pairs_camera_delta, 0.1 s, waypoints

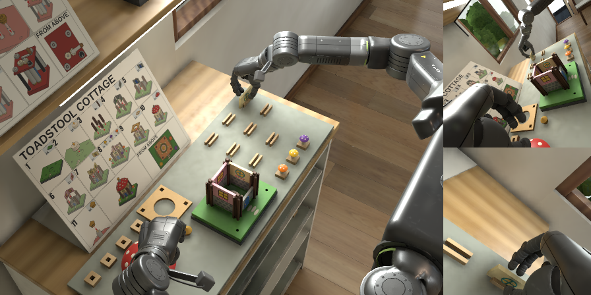R 69 -158 1595, 0 65 76, -84 -40 35, 21, tips 15 29 125, 24 65 126, 6 64 126, -10 40 66, -21 39 59. L -94 199 1110, 4 38 92, -12 92 -38, 20, tips 15 -29 124, 24 -64 125, 6 -65 125, -10 -41 66, -21 -39 60. Base. Camera 2014, 0 -65 -76

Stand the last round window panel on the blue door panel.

R: position x=+0 y=+0 z=+0 grip=+1 thumb thumb_x=+0 thumb_y=+0 thumb_z=+0 index index_x=+0 index_y=+0 index_z=+0 middle middle_x=+0 middle_y=+0 middle_z=+0 ring ring_x=+0 ring_y=+0 ring_z=+0 little little_x=+0 little_y=+0 little_z=-2 | L: position x=+0 y=+0 z=+0 grip=+1 thumb thumb_x=+0 thumb_y=+0 thumb_z=+0 index index_x=+0 index_y=+0 index_z=+0 middle middle_x=+0 middle_y=+0 middle_z=+0 ring ring_x=+0 ring_y=+0 ring_z=+0 little little_x=+0 little_y=+0 little_z=-1 | base forward=-1 left=+0 turn_left=+0.0
